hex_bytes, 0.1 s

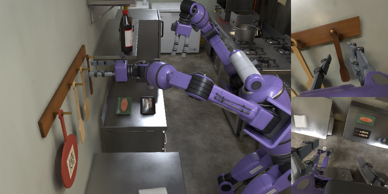R 171 552 1419, -20 98 -1, -1 1 100, 128. L -258 568 1203, -100 0 -1, -1 1 100, 58. Camera 1132, 0 51 86, 100 1 0

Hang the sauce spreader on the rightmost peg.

80080080080080080000180B8017498008008008BC
